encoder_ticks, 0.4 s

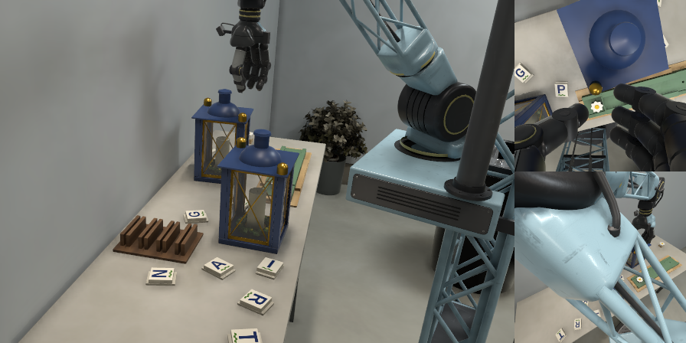R joints -56 43 -86 114 45 68 42, 608 -56 325, 1 -3 -100, 1 -100 3, 27, tips 0 -27 176, 30 24 178, 0 24 178, -30 24 178. Torso joints 580. Camera -131 1209 651, 44 -81 -38, -87 -50 7
1411,2534,1075,3346,2564,2824,2526,27,0,-27,176,30,24,178,0,24,178,-30,24,178,580

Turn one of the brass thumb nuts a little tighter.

1412,2560,1094,3384,2603,2794,2548,28,0,-26,176,30,24,178,0,24,178,-30,24,178,580
